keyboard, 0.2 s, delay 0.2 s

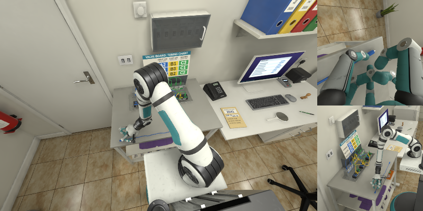R -251 848 321, -66 71 -24, -52 -21 82, 27, tips 0 -17 145, 26 -8 108, 16 21 108, -12 16 147, 20 7 93. Base. Camera 1732, 0 81 59, 100 0 0

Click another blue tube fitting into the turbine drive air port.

> a8 f7 s4
